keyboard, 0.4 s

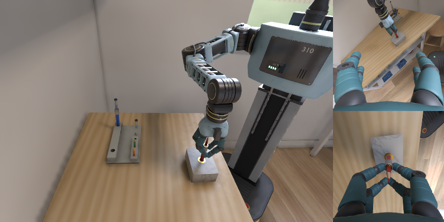R 168 431 424, 0 100 0, 100 0 1, 10, tips 19 -12 130, 19 13 131, -19 3 130, -19 -6 130. L 475 231 311, -81 57 16, 46 43 78, 112, tips 19 66 131, 19 -66 131, -19 -66 131, -19 66 131. Base. Camera 551, 4 56 83, 100 -8 0

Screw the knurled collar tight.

R> a7 w2 e20 x10 index 0 -1 -1
